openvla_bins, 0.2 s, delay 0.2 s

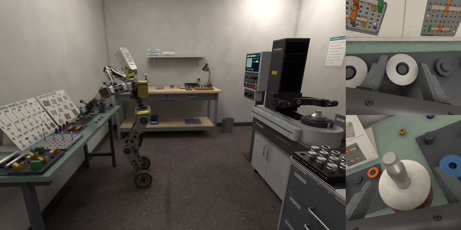R -780 -193 2022, -76 60 26, 13 -26 96, 96. L -901 6 1824, -74 58 34, 22 -26 94, 50. Base. Camera 501, 0 -96 -27

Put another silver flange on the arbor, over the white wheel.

138 118 125 128 128 127 222 130 116 128 128 127 128 93 128 128 128
